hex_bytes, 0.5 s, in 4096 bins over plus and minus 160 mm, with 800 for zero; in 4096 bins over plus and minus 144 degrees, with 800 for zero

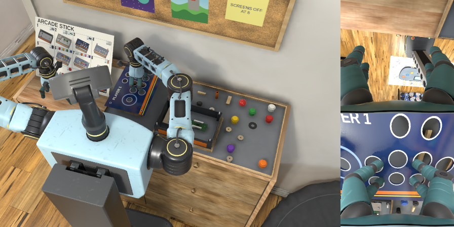R -159 1125 1001, 0 100 1, 24 -1 97, 49, tips 19 -31 131, 19 33 131, -19 31 131, -19 -34 131. L -494 1067 885, 0 100 0, 96 0 -26, 112, tips 19 66 131, 19 -66 131, -19 -66 131, -19 66 131. Base. Camera 1227, -1 81 59, 100 1 0

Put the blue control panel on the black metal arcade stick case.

50E6AF6FB801801908B318008008008008008008008008008008008008008047FF800800800000800800800800800800800800800800800800800800800
